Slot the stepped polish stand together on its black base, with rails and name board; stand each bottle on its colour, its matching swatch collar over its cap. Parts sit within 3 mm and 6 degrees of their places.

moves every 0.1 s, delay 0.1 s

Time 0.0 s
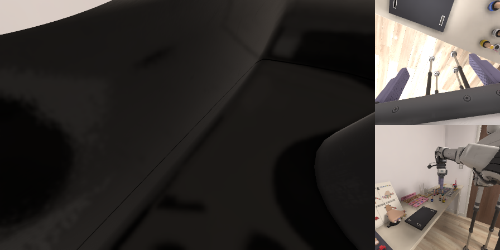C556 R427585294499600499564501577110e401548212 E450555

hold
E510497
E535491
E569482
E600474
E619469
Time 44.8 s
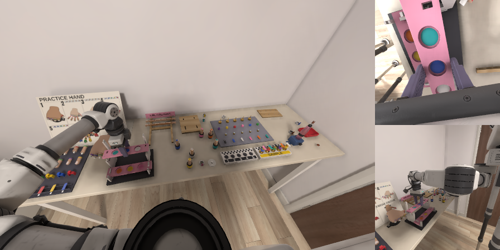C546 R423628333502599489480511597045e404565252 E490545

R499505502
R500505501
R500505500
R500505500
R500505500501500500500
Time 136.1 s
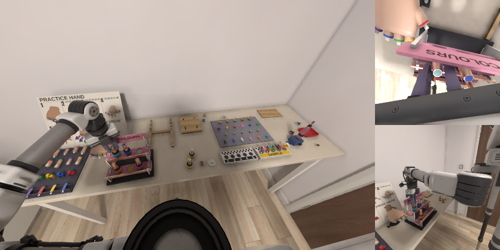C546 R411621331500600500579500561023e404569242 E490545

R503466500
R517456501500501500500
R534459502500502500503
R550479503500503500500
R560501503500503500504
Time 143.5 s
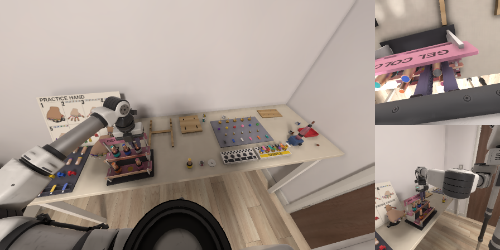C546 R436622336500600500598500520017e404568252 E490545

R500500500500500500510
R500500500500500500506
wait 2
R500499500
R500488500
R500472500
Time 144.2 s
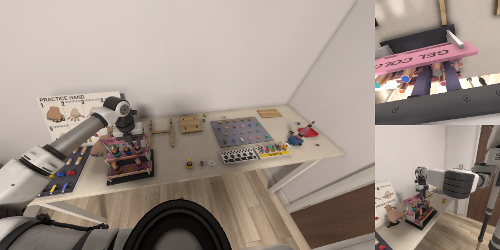C546 R436621336500600500598500520023e404567252 E490545

R509460498500505500500
R522458495500510500503
R538478492500518500500
R551504489499524500506
R559522487499527499500
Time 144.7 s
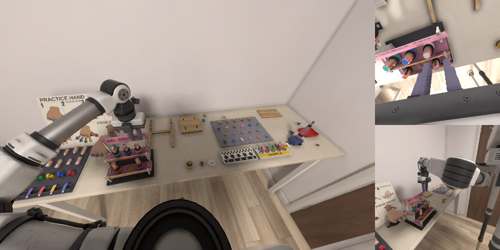C546 R447606333500600500600500502029e405561256 E490545

R560527486500527499500
R559527486501527500500
R559526486501528500504
R558526486500527499500
R557525487499526499500
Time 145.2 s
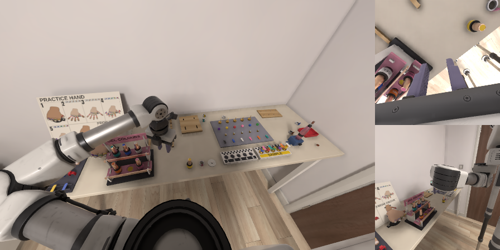C546 R477620326499600500589501454033e408567271 E490545

R548521489500522500500
R537516491500517500500
R521510494500510499500
hold
hold
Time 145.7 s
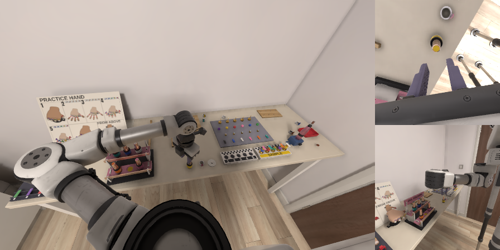C546 R496628321499600500571500430033e414570285 E490545

hold
R501501502500488500500
R502503503500476500500
R503505504500466500500
R504506504500460500500
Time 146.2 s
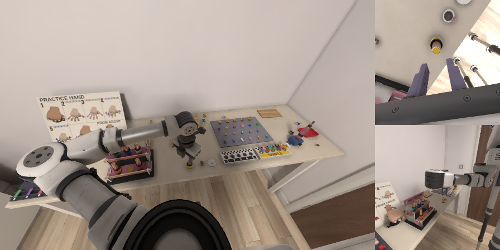C546 R496629322500600500581500442033e414570286 E490545

R504507504500456500500
R504507504499455500500
R504507504499455500500
R504507504500457500500
R503510504500464500500
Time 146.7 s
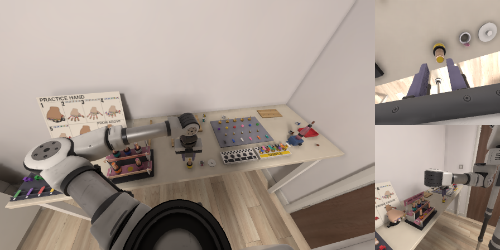C546 R498632324500600500599500514033e416569289 E490545

R502513503500473500497
R501517501500485500497
R501519500500495500478
R500513500
R500505500
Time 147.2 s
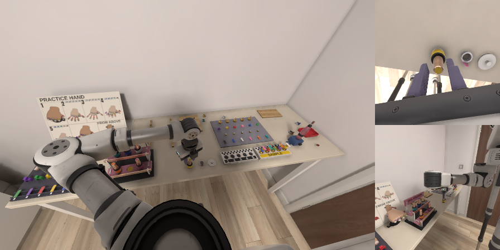C546 R499640325500600500585500552031e417572291 E490545

hold
hold
R500500500500500500493
R500500500500500500504
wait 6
R497482500e497494495
R492463500500501500500e493484488
R476452498500503500500e486481472
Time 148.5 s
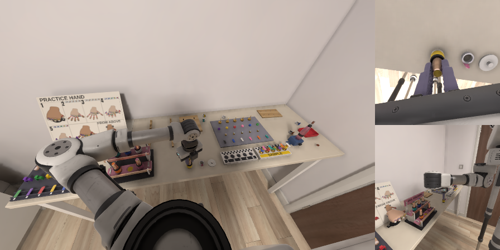C546 R499639325500600500586500552017e417571290 E490545

R460453496500505500500
R444462495500507500500
R435473494500509500500
R431479493500509500500
R431480493500509501500
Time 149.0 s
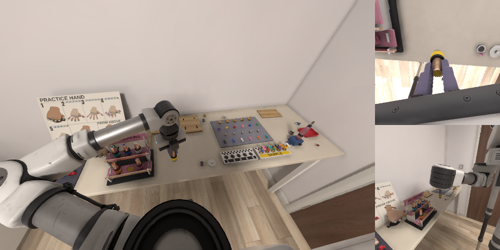C546 R477618323500600500590500543017e407565267 E490545

R431481493500509501500
R431482493499509501500e498495451
R430487493500509501500e502489455
R433496493500509501500e503495464
R447522494500507501500
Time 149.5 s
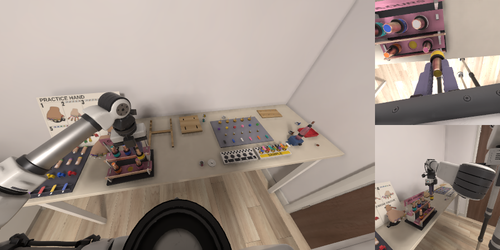C546 R442608320500600500596500527017e404564239 E490545

R465545496500505501500
R483551499
R495541500500501501500
R501524500
R501509500
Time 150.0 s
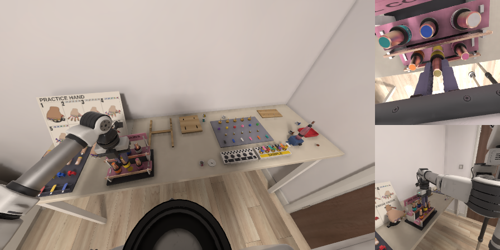C546 R426626318500600500598500520017e404573231 E490545

hold
hold
R500506501
R500513501499500499500
R500514501
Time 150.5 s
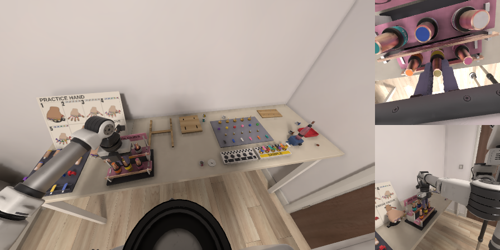C546 R426630318500600499598500520017e404575232 E490545

R500511501
R500506500
hold
hold
R500500500
hold
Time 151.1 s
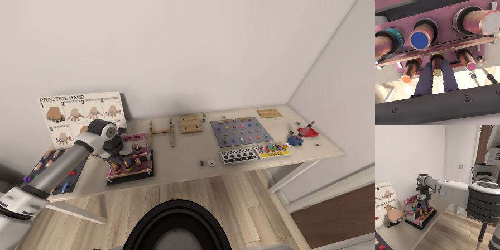C546 R426633318500600499598500520017e404577232 E490545

hold
hold
R500500500500500500510
R500500500500500500506
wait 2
R500494500
R500479500
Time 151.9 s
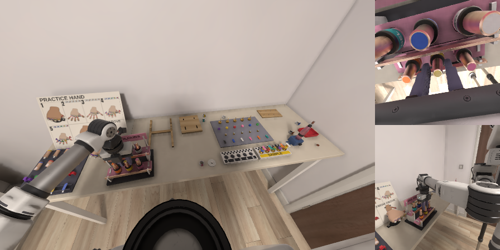C546 R426633318500600499598500520023e404577232 E490545

R504464500
R515455501500499500500
R531462502500498500503
R549485504500497500500
R560508505500497500505
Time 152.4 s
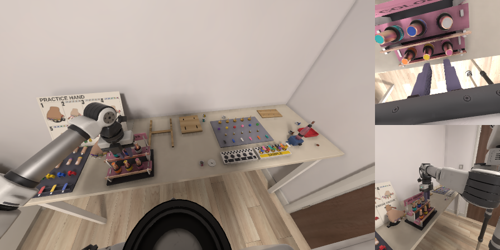C546 R435615319500600499598500522025e404568234 E490545

R565518505500496500500
R565519504500496499500
R565518504500496499500
R565518504500497499505
R565519504500497499500
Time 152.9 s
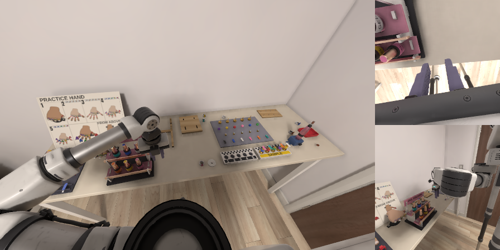C546 R468624321500600499596501528033e404567254 E490545

R564519504500496499500
R564518504500496500500
R564518504501496500504
R563518504501496499500
R558517503500497499500e536513556
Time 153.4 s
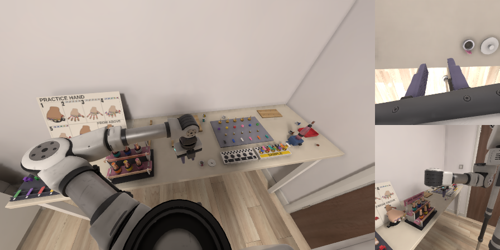C546 R501634323499600500594501535037e415568288 E490545

R546514502500497500500e535512545
R532510502
R515505501
R504500501500500499500
hold
